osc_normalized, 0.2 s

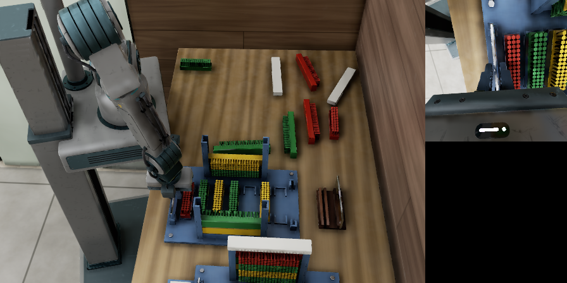R 155 -242 850, 5 20 -98, 97 -25 0, 13. Base. Camera 166 -1020 1928, 8 65 -75, 98 -18 -4

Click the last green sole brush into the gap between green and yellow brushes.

[0.000, 0.000, 0.032, 0.000, 0.000, 0.000, 0.76, 0.000, 0.000, 0.000]
